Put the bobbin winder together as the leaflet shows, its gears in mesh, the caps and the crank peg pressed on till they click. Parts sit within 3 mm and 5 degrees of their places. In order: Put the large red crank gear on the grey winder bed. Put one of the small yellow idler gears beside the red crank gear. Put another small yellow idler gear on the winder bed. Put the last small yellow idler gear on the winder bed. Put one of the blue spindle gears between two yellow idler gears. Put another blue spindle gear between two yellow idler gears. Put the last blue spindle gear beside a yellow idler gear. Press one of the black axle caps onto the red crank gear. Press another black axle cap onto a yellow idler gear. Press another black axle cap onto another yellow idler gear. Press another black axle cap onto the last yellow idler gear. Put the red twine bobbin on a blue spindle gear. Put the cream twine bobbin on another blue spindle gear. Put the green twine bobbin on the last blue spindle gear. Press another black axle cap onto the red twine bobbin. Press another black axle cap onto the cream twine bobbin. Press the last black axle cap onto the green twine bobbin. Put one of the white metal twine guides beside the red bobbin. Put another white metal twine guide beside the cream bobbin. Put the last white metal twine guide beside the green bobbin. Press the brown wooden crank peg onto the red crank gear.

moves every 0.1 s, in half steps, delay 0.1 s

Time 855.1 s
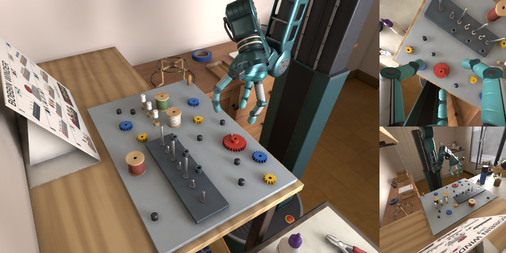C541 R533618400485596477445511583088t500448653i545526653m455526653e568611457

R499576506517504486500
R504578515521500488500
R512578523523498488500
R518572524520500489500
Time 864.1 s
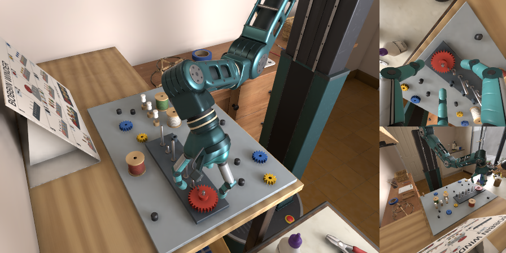C541 R510632353500600499430501571085t500449652i544525653m457525653e537588416

R530476511500514500500t500511500i490494500m510494500
R553488520500524500500t500512500i490494500m510494500
R571508528503530499500t500512500i489494500m511494500
R580520532503534499500t500504499i495497499m506497499
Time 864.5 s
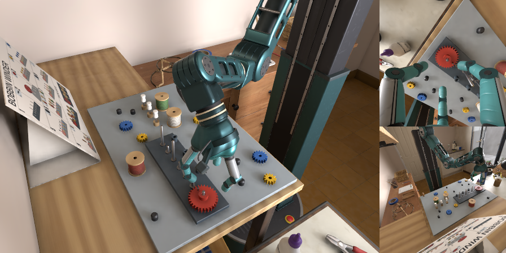C541 R517629356500600499440501580063t500460653i535520653m466520653e545595422

R583524531500534500500t500515495i480489493m520489493
R584528532500536500500t500503500i497498500m503499500
R585532535502536501500t500509498i489494496m511493496
R587536535502534501500t500496503i506504503m493504503
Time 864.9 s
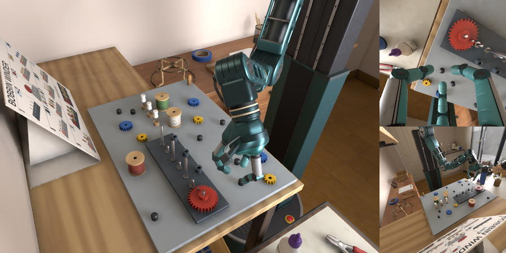C541 R535635363500600500462501593038t500471651i523513650m477513650e559605433

R589540536500532500500
R580540532500528500500
R564538525501522498500
R539530516501514498500
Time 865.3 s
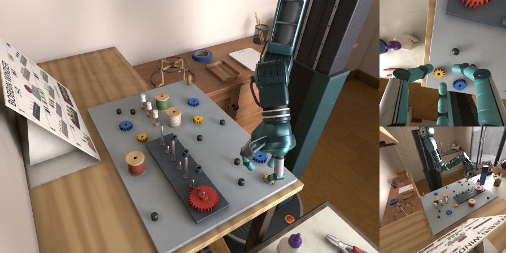C541 R552643370500600500484500599047t500468653i527516652m473516652e569610446

R516524507
R504512502500502500500
hold
hold
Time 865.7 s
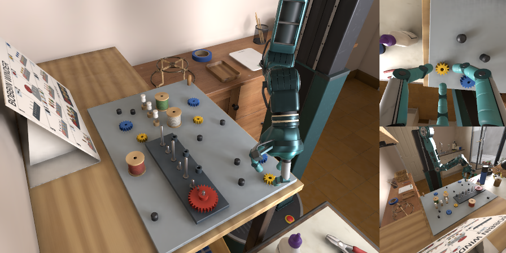C541 R556647371500600500488500599048t500468653i528516652m472516653e570610449

hold
R500500500
hold
hold
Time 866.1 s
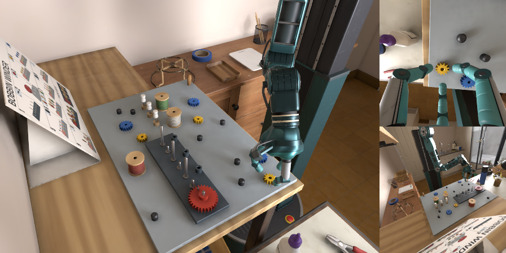C541 R556647371500600500488500599048t500468653i528516652m472516653e570610449

R500516500
R500530500
R500528500
R500514500
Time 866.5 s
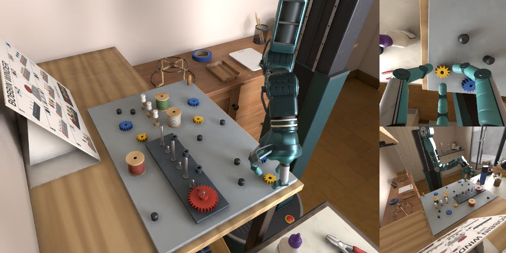C541 R556651371500600501488499599048t500468653i528516652m472516653e571610450

R500506500
hold
hold
Rt500504500i498499500m503499500
Rt500506500i493496500m507496500
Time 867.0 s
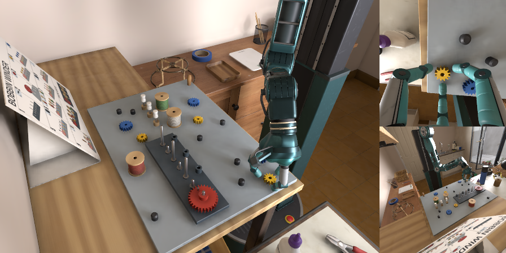C541 R556652371500600500488500599047t500468653i528516652m472516653e571610450

Rt500506500i491495500m509495500
Rt500506500i496498500m505497500
Rt500506500i496498500m504498500
Rt500506498i495497498m505497498
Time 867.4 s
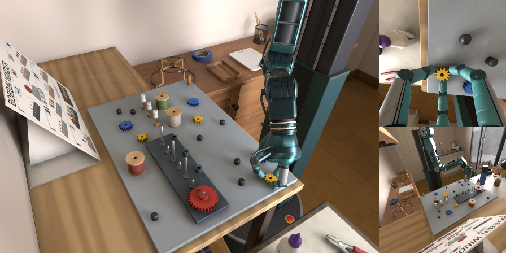C541 R556652371500600500488500599031t500476653i521512652m480512653e571610450

Rt500510496i488493495m512493495
Rt500514493i483490491m517490491
R498496499t500512495i484491492m516491492
R487474499500502500500i485492493
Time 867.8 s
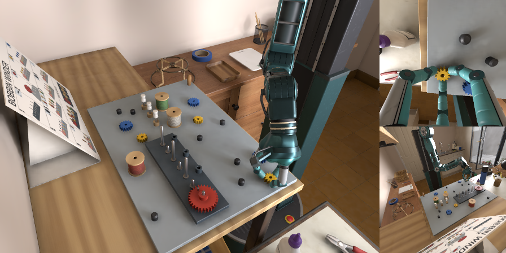C541 R556652371500600500488500599026t500479652i519511652m482511652e571610450

R471452496500504500500i485491492
R443446489500506500500m516491492
R420450488500508500500
R407452486500508500500
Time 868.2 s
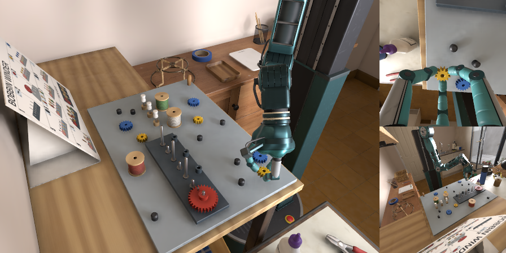C541 R545642369500600500492500600026t500479652i518511652m482511652e567609444

R405454487500508500500
R406456485500508500500
R404460485502506501500
R401462486501504503500
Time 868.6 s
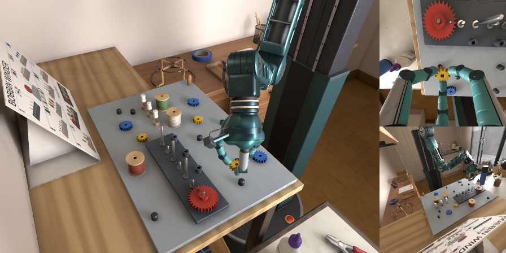C541 R525632366501600500498500600026t500479652i518511652m482511652e556604434

R403466486
R412472486500502500500
R425482490500502500500
R452496494
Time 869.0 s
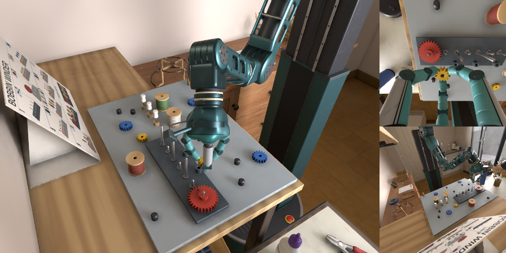C541 R506627364501600501499499600026t500479652i518511652m482511652e544598426

R477506496
R494508499
hold
hold
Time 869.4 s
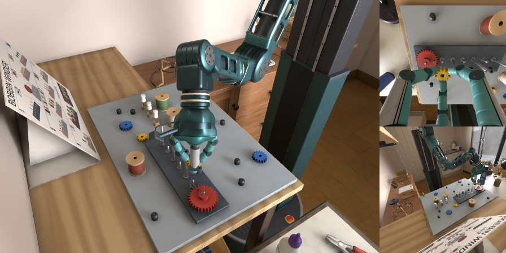C541 R503628363500600500499500600026t500479652i518511652m482511652e543597426

hold
hold
R501542498501502498500
R501580498502504496500
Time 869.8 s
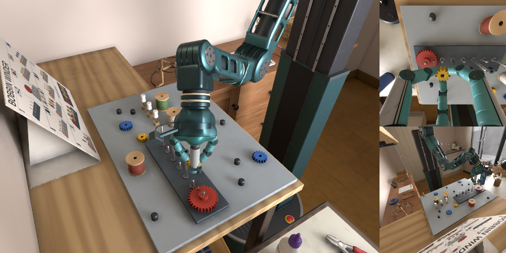C541 R503631363500600500500500600026t500479652i518511652m482511652e543597427

R501574498
R498540499
R500520500
R502516501
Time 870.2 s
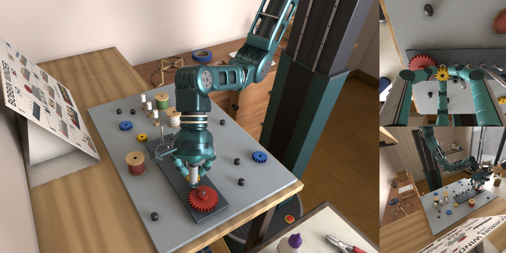C541 R503642363502600501501499600026t500479652i518511652m482511652e545599428

R502516501
R500516500
R500512500
hold
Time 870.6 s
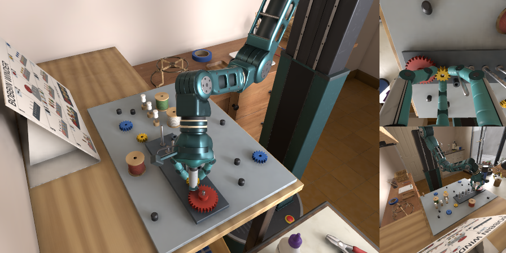C541 R503645363502600501501499600026t500479652i518511652m482511652e545599429

hold
Rt500508497i489494495m512493494
Rt500503499i496498498m504498498
Rt500499500i501500500m499500500
Rt500499500
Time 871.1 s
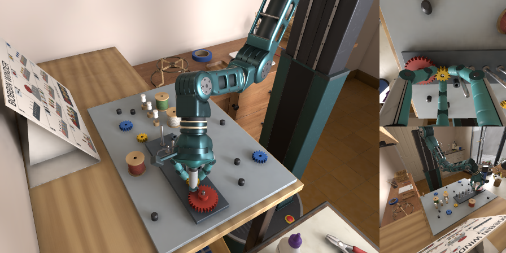C541 R503645363502600501501499600028t500478652i520511652m481511652e545599429

Rt500498500i501501500m499501500
Rt500498500i502501500m498501500
Rt500494500i505503500m494503500
Rt500493500i505503500
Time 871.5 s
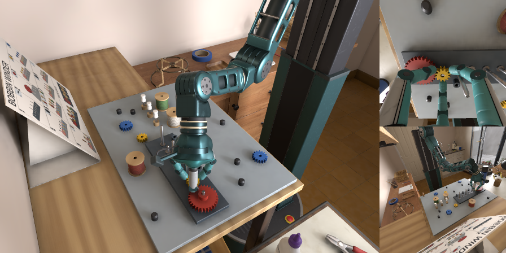C541 R503645363502600501501499600034t500475652i522513652m478513652e545599429

Rt500493500
Rt500495500
R500498500
R500476500
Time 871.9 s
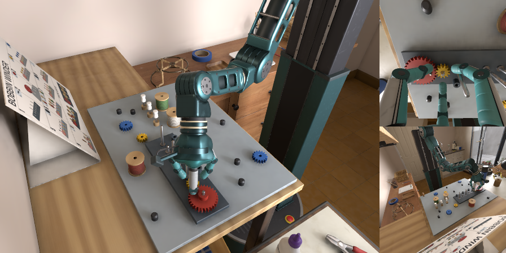C541 R503645363502600501501499600045t500467652i526515652m474515652e545599429

R500452500t500501500
R500440500t500502500
R500444500
R500464500t500502500
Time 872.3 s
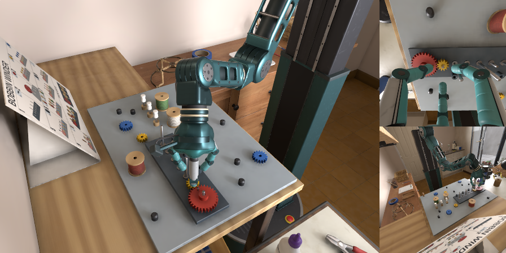C541 R503634363501600501501499600044t500469652i526515652m474515652e544598427

hold
R500500500503500499500
hold
hold
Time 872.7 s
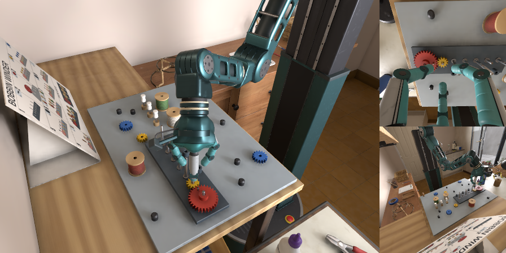C541 R503632363502600502501498600043t500470652i526515652m474515652e543597426

hold
R500470509t500498500i502501500m498501500
R502446525
R504460559m498501500
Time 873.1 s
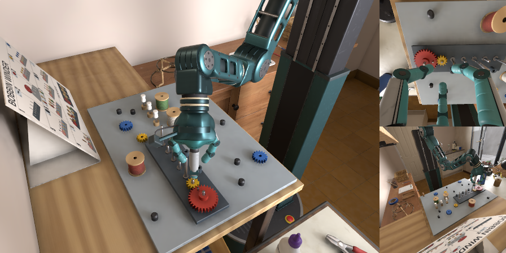C541 R503626365501600502501498600046t500469652i527516652m473516652e542597426

R508494594500502500500
R509516614
R510526617500504500500
R509532614500506500500
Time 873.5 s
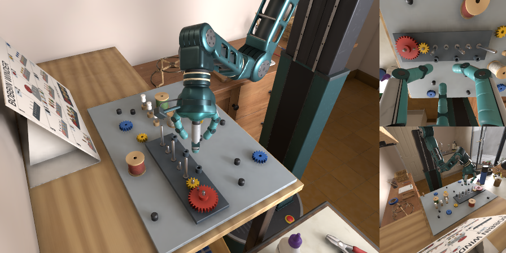C541 R505628386501600501503499600047t500468652i528516652m472516652e548604440

R510536612500506500500
R510538612500508500500
R509540610502512501500
R510542608502514501500
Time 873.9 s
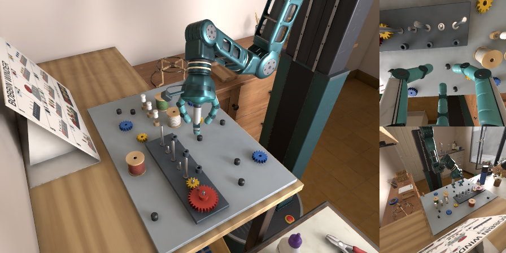C541 R507635410500600499509500600047t500468652i528516652m472516652e560610454

R509542605502516501500
R508542594500516500500
R506538578502516501500
R504532548502510501500
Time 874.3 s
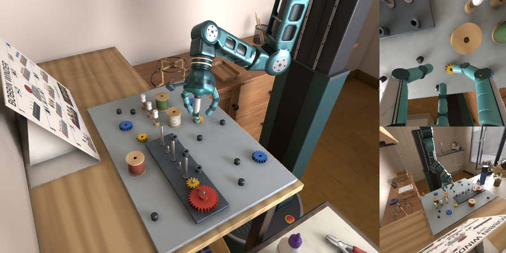C541 R509644430500600499521501598047t500468652i528516652m472516652e572611461

R502524521
R499514506
hold
hold
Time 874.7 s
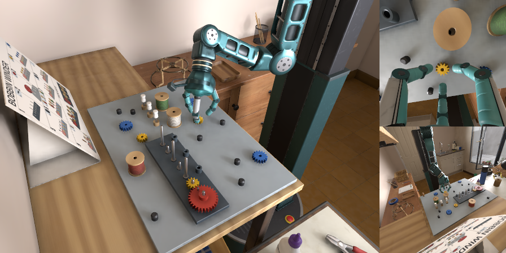C541 R509647433500600500522500597048t500468652i528516652m472516652e574611462

hold
hold
R498516499500504500500
R498528499
R498526499500504500500
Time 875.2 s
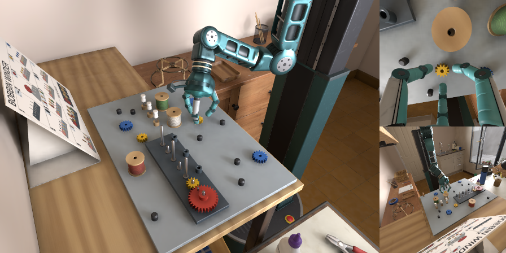C541 R509650433500600500524500597048t500468652i528516652m472516652e575611462

R500514500500502500500
hold
R500502500
hold
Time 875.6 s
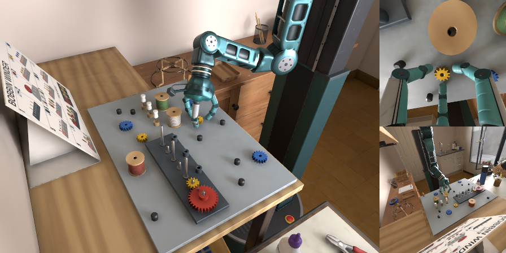C541 R509652433500600500525500597048t500468652i528516652m472516652e576611462

hold
Rt500502500i498499500m502499500
Rt500507500i494496500m507496500
Rt500503500i498499500m502499500
Rt500504499i495497498m507496498
Rt500509497i488493495m513493495
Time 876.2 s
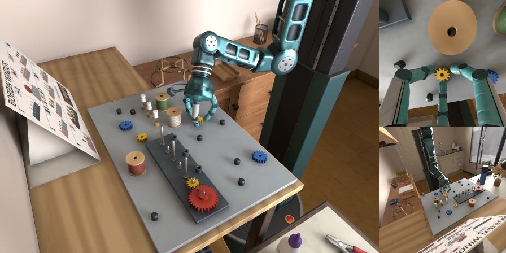C541 R509652433500600500525500597039t500473652i524514652m476514652e576611462

Rt500514495i482490492m519489492
Ri486492494
Rt500510496i487492494
R501496498
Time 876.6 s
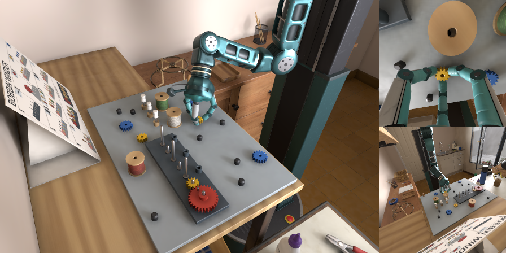C541 R509652433500600500525500597026t500478650i518511650m482511650e576611462

R498474486500496500500
R491452467500492500500
R483446442500488500500
R478448418500484500500
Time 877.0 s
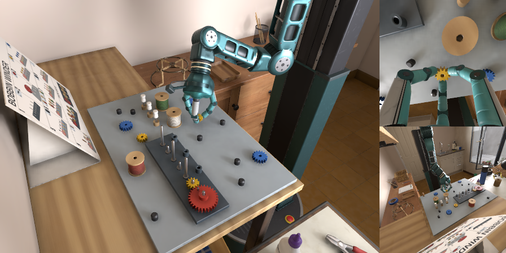C541 R507644426500600500520500598026t500478650i518511650m482511650e569611460

R475452405501482498500
R472454402500484500500
R472458402498486499500
R475460401498488499500
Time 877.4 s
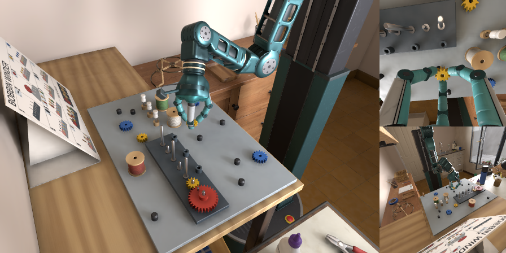C541 R501635406500600501508499600026t500478650i518511650m482511650e554608451

R475462401498490499500
R475466401498490499500
R475472410499492502500
R480482423499494502500
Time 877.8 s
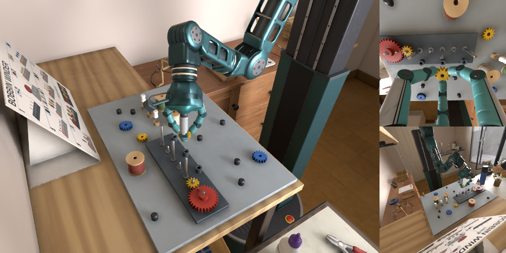C541 R496627385500600501501499600026t500478650i518511650m482511650e542601438

R487496450
R493508477
R498508495
hold
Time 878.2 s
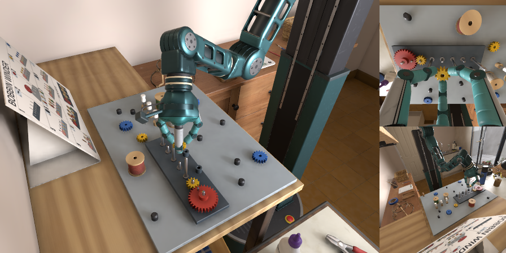C541 R494628378500600500500500600026t500478650i518511650m482511650e540599433

hold
hold
hold
R499544497501500498500
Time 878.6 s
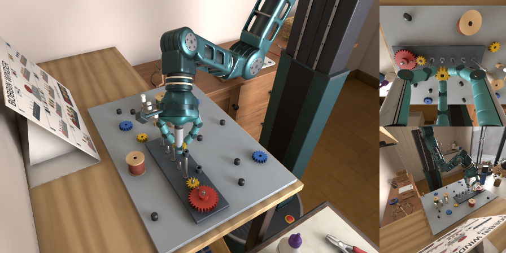C541 R494628378500600500500500600026t500478650i518511650m482511650e540599434

R498580499503500497500
R500572500
R500540500
R500522500
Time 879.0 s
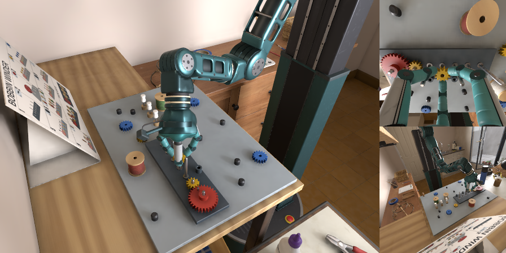C541 R494641378502600502500498600026t500478650i518511650m482511650e542600435

R500518500
R500522500
R502528501
R500524500
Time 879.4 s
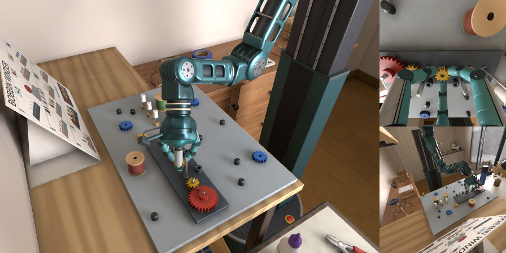C541 R494646378501600502500498600026t500478650i518511650m482511650e543601436

R500516500
hold
hold
hold
hold
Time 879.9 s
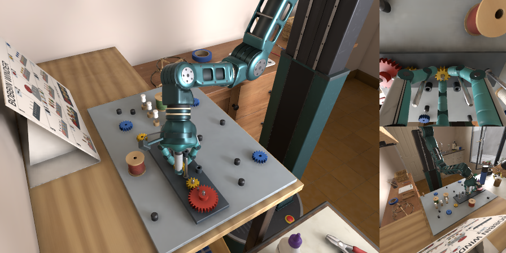C541 R494648378501600502500498600026t500478650i518511650m482511651e543601436

Rt500505498i493496497m507496497
Rt500499500i499500500m501500500
Ri501500500m499500500
Rt500499500i501501500m499501500
R500502500t500498500i502501500m498501500
Rt500497500i502501500m498501500
Rt500494501i506503501m494504501
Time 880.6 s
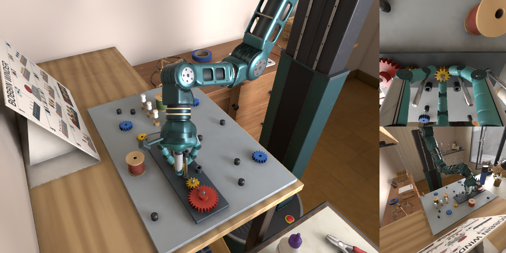C541 R494648378501600502500498600033t500475651i521512650m479512651e543601436

Rt500494501i506503501
Ri505503501m495503501
Rt500497501i503502501
R500484500
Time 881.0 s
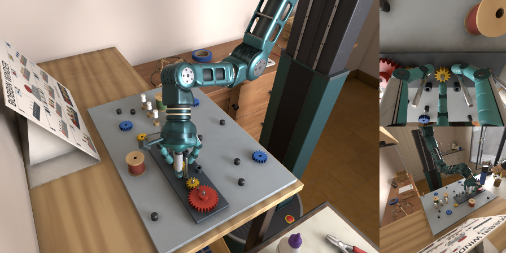C541 R494648378501600502500498600045t500469652i527515652m473515652e543601436

R500454500
R497426501m499501500
R497406503
R483414519500502500500
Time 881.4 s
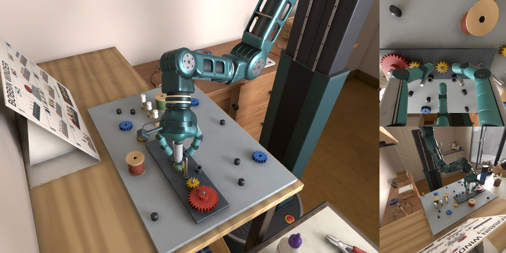C541 R494634378501600501500499600047t500468652i527516652m472516652e541600435

R458440544500504500500
R437470566500508500500
R428488577498508499500
R429506578500508500500
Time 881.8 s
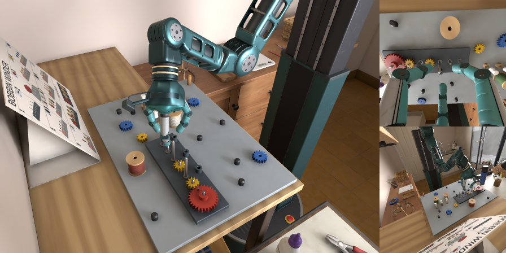C541 R483626390501600500504500600047t500468652i527516652m472516652e534597438

R433522575500506500500
R440542565500506500500
R448564556499506502500
R458576544
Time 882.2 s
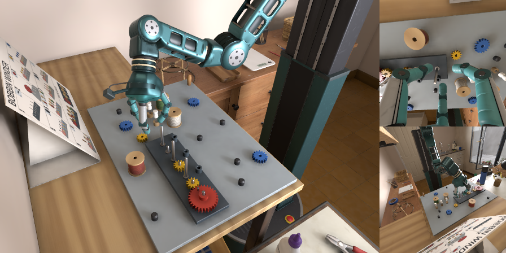C541 R470634405501600500509500600047t500468652i527516652m472516652e529596445

R466572537501502503500
R475556526
R487536514499502502500
R497520503
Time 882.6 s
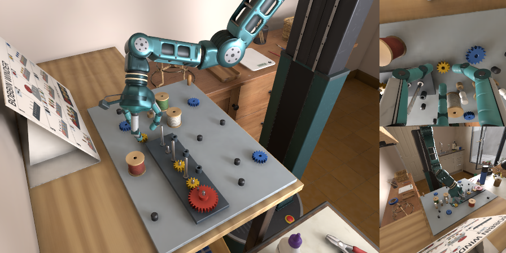C541 R464646410500600500510500599047t500468652i527516652m472516652e528596447

hold
hold
hold
hold
hold
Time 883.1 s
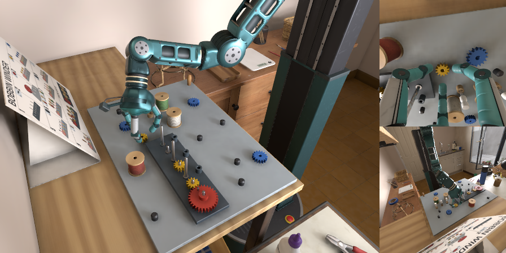C541 R464647410500600500510500599047t500468652i527516652m472516652e529597448

R500514500
R501528498
R503526499
R500514500
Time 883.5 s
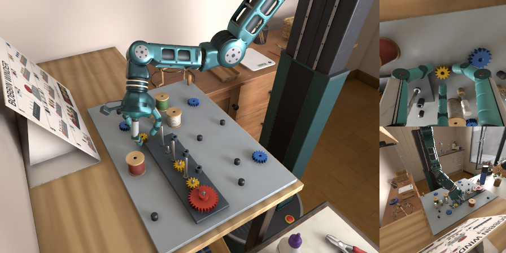C541 R464651410500600500510500599047t500468652i527516652m472516652e529597448

R500506500
hold
hold
Rt500506500i496498500m504498500
Rt500511500i491495500m509495500
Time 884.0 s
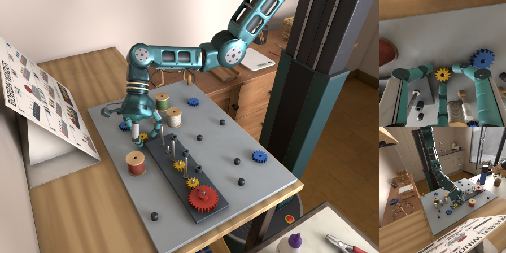C541 R464652410500600500510500599046t500469652i527515652m472516652e529597448

Rt500502499i497498499m503498499
Rt500507498i490495497m510494497
Rt500512495i485491493m516491493
Rt500515494i483490492m517490492
